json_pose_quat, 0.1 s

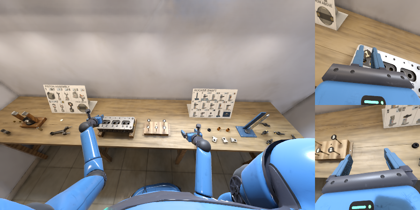R 460 -308 168, 76 -4 -65, -5 -100 0, 94. L 688 385 191, 81 1 -58, 1 -100 -1, 25. Base. Camera 108 -12 906, 66 -10 -74, -15 -99 0
{"right": {"position": [0.460, -0.308, 0.168], "rotation": [0.010, 0.908, -0.023, 0.418], "gripper": 0.094}, "left": {"position": [0.688, 0.385, 0.191], "rotation": [0.004, -0.890, -0.003, -0.457], "gripper": 0.025}, "base": [0.000, 0.000, 0.000]}

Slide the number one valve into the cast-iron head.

{"right": {"position": [0.461, -0.308, 0.168]}, "left": {"position": [0.687, 0.385, 0.180], "gripper": 0.015}}
